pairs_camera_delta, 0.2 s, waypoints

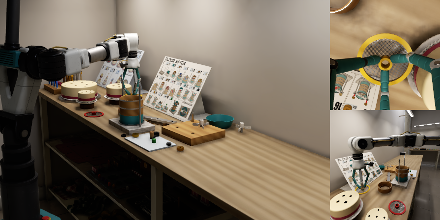R -177 -89 2580, 0 96 27, -38 -24 89, 18, tips 0 -15 199, 14 8 198, -14 7 199. Base. Camera 674, 0 -96 -26

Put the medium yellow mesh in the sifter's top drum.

position x=+1 y=-64 z=-27 rotation rx=-0.1 ry=+0.5 rz=+0.2 grip=-15 thumb thumb_x=+0 thumb_y=+8 thumb_z=-2 index index_x=-11 index_y=-6 index_z=-4 middle middle_x=+11 middle_y=-6 middle_z=-3
